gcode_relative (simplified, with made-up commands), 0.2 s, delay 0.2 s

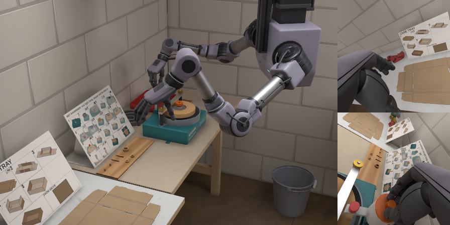R 506 -543 259, 4 1 -100, 75 66 4, 12, tips 15 29 125, 21 57 126, 5 56 125, -12 42 56, -28 40 50. L 593 425 527, 0 0 -100, -100 0 0, 96, tips 15 12 123, 26 -105 124, 5 -106 125, -16 -106 122, -40 -102 103. Base. Camera 699 1799 1202, -10 -90 -43, -99 11 -1

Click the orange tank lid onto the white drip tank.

T1 G91 G1 X2.7 Y9.1 Z0.4 A0.1 B0.2 C0.0 S19.5
T1 M100 (thumb) 0.3 -5.1 0.3
T1 M100 (index) 0.5 5.0 0.0
T1 M100 (middle) 0.0 6.9 0.4
T1 M100 (ring) 0.0 -0.5 1.5
T1 M100 (little) 0.0 -0.5 1.5
